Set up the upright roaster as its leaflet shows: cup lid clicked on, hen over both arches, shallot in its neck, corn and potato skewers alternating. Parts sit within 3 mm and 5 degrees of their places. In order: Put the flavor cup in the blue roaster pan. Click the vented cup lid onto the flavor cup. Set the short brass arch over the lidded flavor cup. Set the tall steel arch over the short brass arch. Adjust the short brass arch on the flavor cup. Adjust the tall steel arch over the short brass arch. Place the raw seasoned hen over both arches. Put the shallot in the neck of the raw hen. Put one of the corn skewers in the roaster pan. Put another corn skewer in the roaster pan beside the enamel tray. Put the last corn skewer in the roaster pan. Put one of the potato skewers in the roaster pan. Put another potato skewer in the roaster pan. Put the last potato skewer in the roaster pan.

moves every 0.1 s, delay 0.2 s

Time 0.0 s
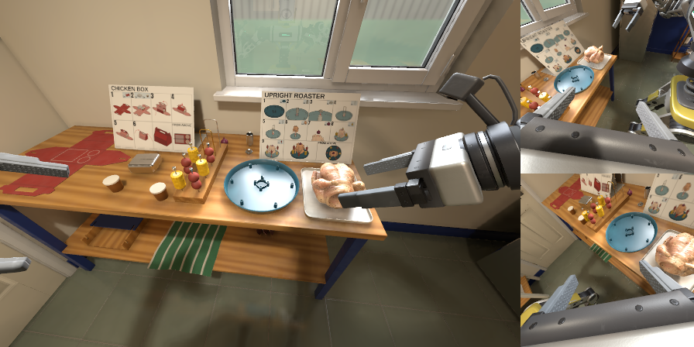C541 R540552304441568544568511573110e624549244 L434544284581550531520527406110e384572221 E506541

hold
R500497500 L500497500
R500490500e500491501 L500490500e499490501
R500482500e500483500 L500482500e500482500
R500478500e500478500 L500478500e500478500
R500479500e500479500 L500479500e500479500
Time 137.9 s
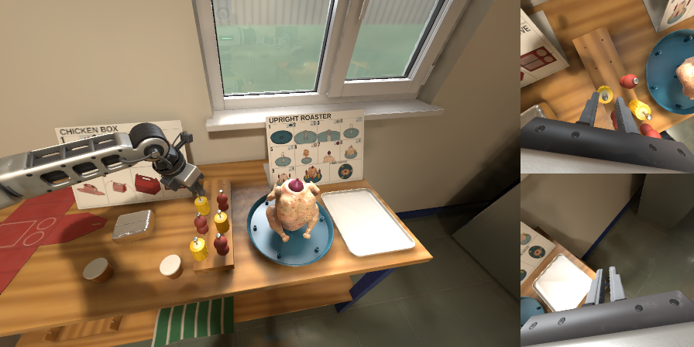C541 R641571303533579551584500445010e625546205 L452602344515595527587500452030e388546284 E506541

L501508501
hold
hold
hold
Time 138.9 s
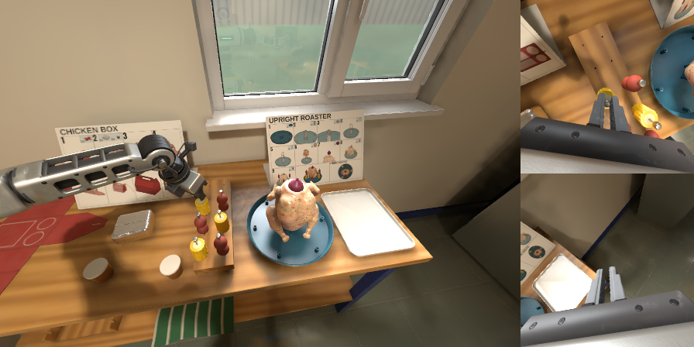C541 R641571303533579551584500445010e625546205 L453606345515595527587500452011e389547284 E506541

L500472501
L500462501
L504464510
L510474526
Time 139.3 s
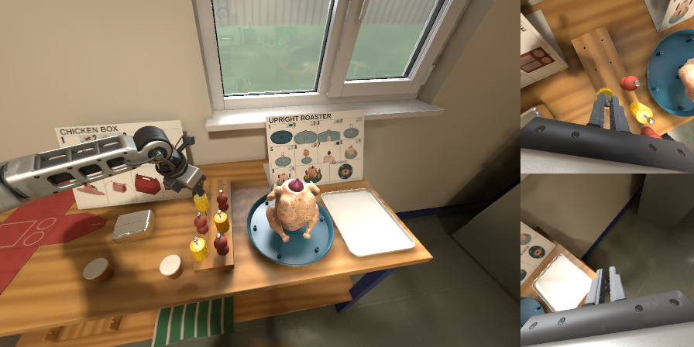C541 R641571303533579551584500445010e625546205 L453597345515595528587500452011e388544284 E506541

L516486537
L521496541
L528502538
L535505532
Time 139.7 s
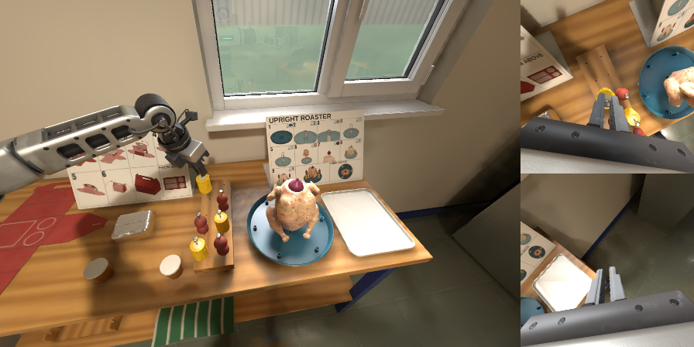C541 R641571303533579551584500445010e625546205 L458587357515595527587499451011e399543295 E506541

L541505525
L545505519
L547505511
L548505503
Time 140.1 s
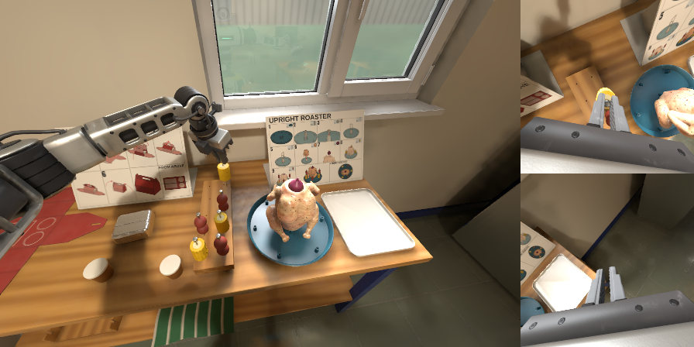C541 R641571303533579551584500445010e625546205 L474589370515595527587499452011e417543305 E506541

L547504493
L545504484
L539508480
L530515482e515505501
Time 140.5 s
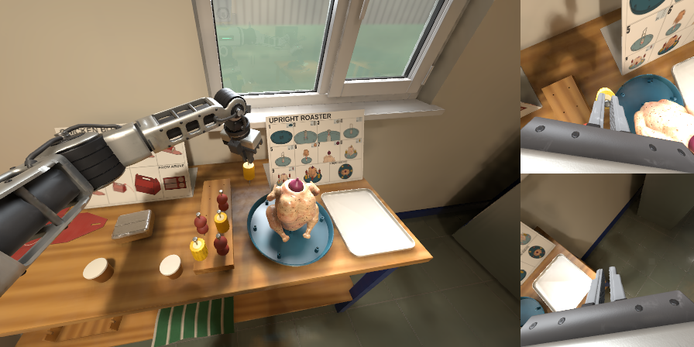C541 R641571303533579551584500445010e625546205 L498591368515595527588500452011e432544309 E506541

L519518488
L508517494
L502513498
L500506500
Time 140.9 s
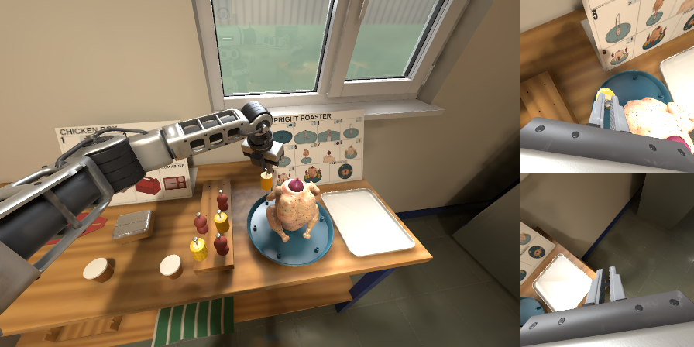C541 R641571303533579551584500445010e625546205 L507597363515595528587500452011e437547309 E506541

hold
hold
L499503500500500500508
L499507500499500500500
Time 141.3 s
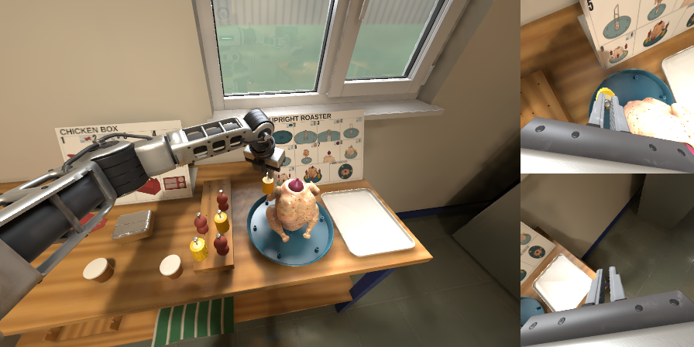C541 R641571303533579551584500445010e625546205 L507600363515595528587500452011e437548309 E506541

L499509500
L500509500
L500509501
L499509501
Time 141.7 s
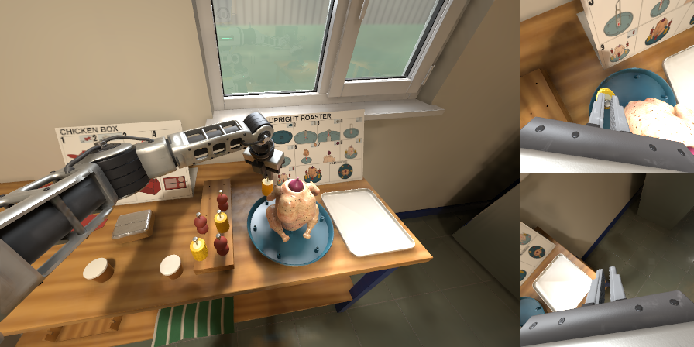C541 R641571303533579551584500445010e625546205 L506603363515595527587499452011e437549309 E506541

L498508501
L498508501
hold
hold
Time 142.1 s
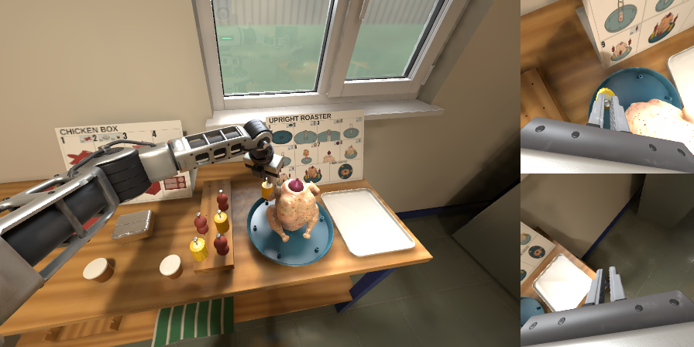C541 R641571303533579551584500445010e625546205 L506607363516595527587499452011e438551308 E506541

L500500500500500501500
hold
L500500500500500500519
hold
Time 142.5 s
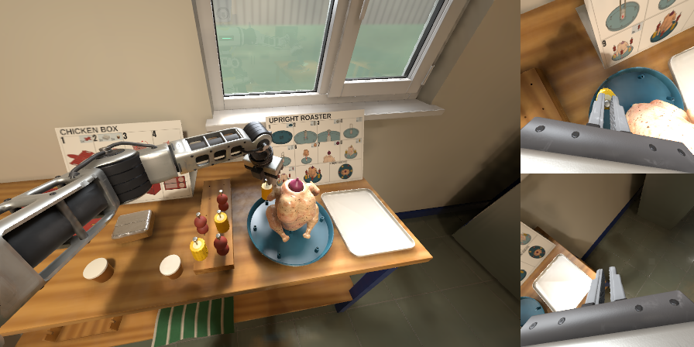C541 R641571303533579551584500445010e625546205 L506608363515595527587500452011e438551309 E506541

hold
hold
L500498500
L499489498
